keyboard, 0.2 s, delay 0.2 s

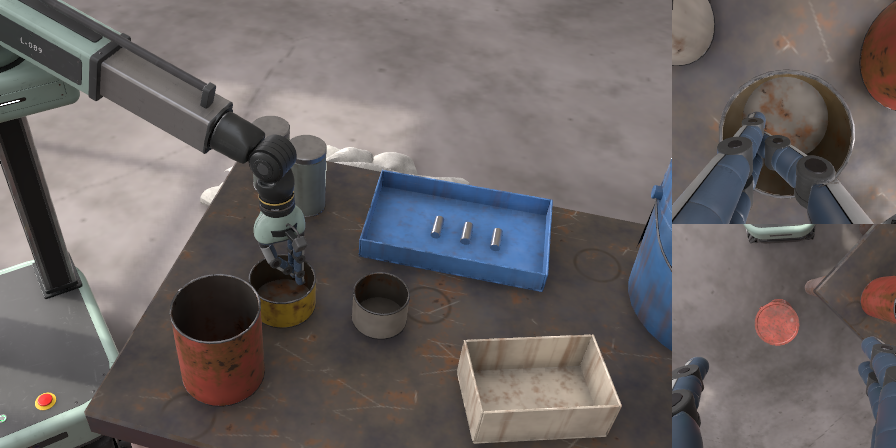R -464 659 603, 0 100 0, 87 0 49, 126, tips 0 -75 146, 12 74 147, -12 74 147. L -67 1013 934, 6 99 -10, -87 0 -49, 0, tips 0 -20 141, 12 -25 158, -12 -25 158. Camera 1813, 2 69 73, 100 -3 0

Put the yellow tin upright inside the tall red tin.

L> f1 thumb 0 1 1 index 0 -1 0 middle 0 -1 0
